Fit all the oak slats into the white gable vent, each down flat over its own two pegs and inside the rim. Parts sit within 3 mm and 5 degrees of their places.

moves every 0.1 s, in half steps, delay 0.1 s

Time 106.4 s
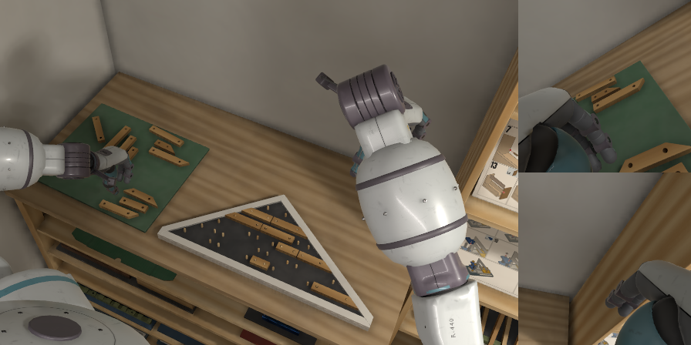C551 R567705433500600501578499562119t521486652i530630654m506630655e579710323 L407826507502600502478502402024t521464653i534419655m509419655e312719426

L402510556499436502500
L400510556501436504500
L400508554501436504500
L402508554499436502500e509514513
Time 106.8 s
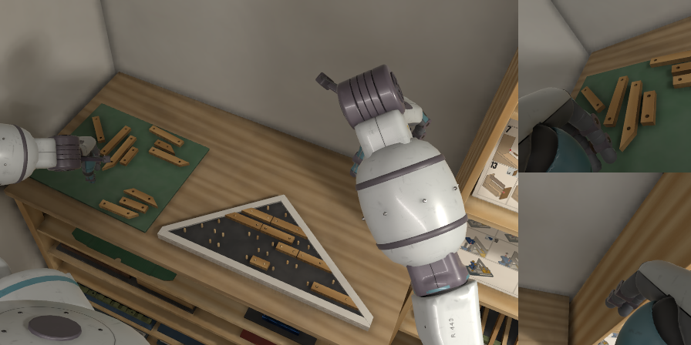C551 R567705433500600501578499562119t521486652i530630654m506630655e578710323 L385828518501600501525501403024t521464653i534419655m509419655e312719426

L402508554499436502500e510518515
L402506554499436502500e515518521
L412506549499442504500
L426504542499450504500
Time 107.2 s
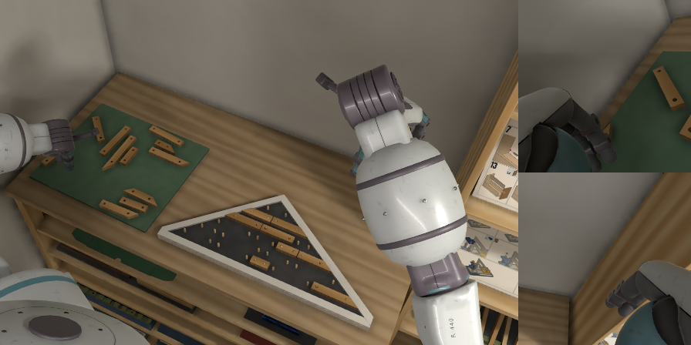C551 R567705433500600501578499562119t521486652i530630654m506630655e578710323 L365829529501600501565500424024t521464653i534419655m509419655e314722429

L446504531499462502500
L461502522499472502500
L473500515499482502500
L485500508499488502500
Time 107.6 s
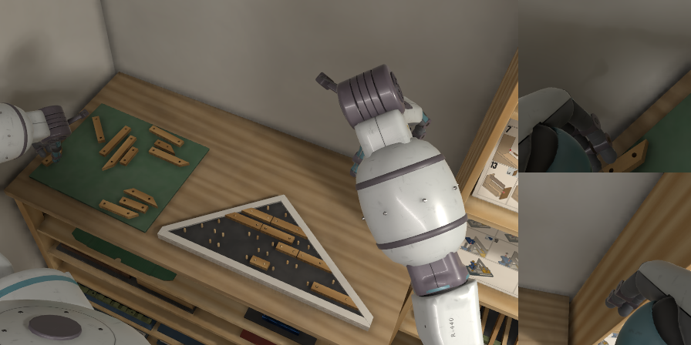C551 R567705433500600501578499562119t521486652i530630654m506630655e578710323 L355830534500600501580500440024t521464653i534419655m509419655e317724432

L493500504
L497500503499498502500
hold
hold
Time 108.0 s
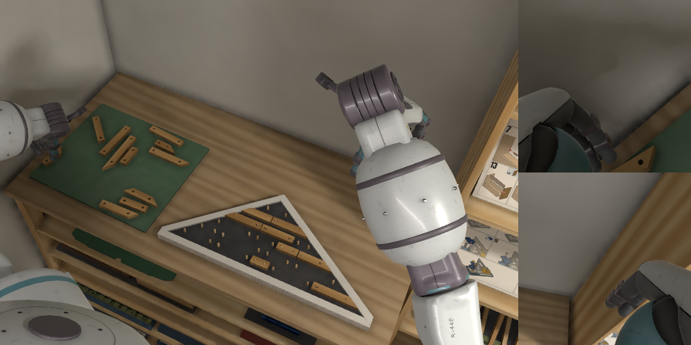C551 R567705433500600501578499562119t521486652i530630654m506630655e578710323 L354830535500600500582501442024t521464653i534419655m509419655e317724433

hold
L500504506
L500506515
L499508525
L498508529
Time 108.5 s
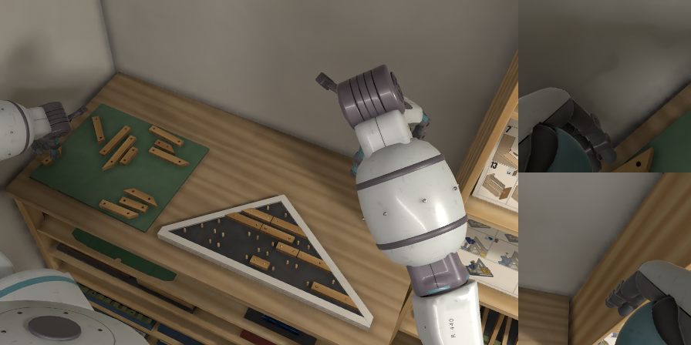C551 R567705433500600501578499562119t521486652i530630654m506630655e578710323 L354831537499600500581501442024t521464653i534419655m509419655e319725435

L499512525501500498500
L499518518
L499526510500500500500
L499532504
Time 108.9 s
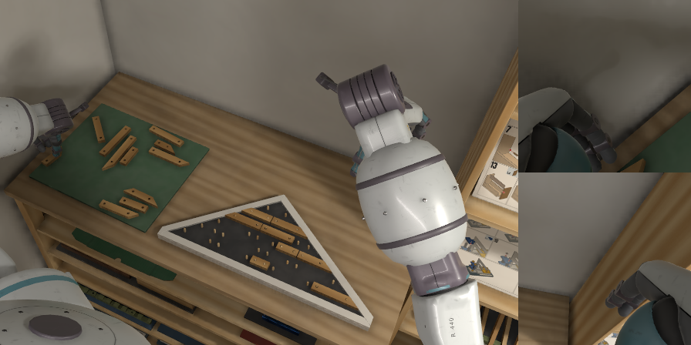C551 R567705433500600501578499562119t521486652i530630654m506630655e578710323 L354833542500600500582500442024t521464653i534419655m509419655e321726437

L500530500
L498524499
L500514500
L500508500
